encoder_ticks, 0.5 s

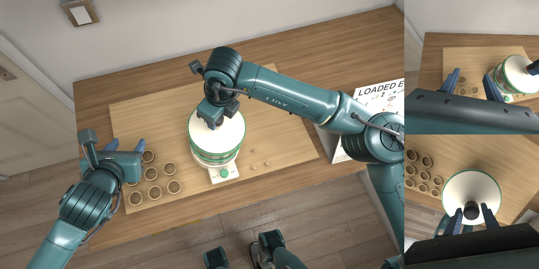R joints 106 -2 -92 51 -75 98 18, 535 32 1123, 0 0 -100, 59 -81 0, 43. L joints 115 70 -98 118 -100 60 35, 517 263 1157, 69 -22 -69, -31 -95 -1, 54. Torso joints 422. Base. Camera 293 134 1682, 35 -8 -93, -28 -96 -2
3258,2022,1001,2630,1191,3165,2254,43,3352,2850,935,3388,907,2733,2441,54,422,0,0,2048

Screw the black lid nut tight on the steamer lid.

3241,2021,1037,2630,1153,3184,1537,43,3352,2850,935,3388,907,2733,2441,54,422,0,0,2048
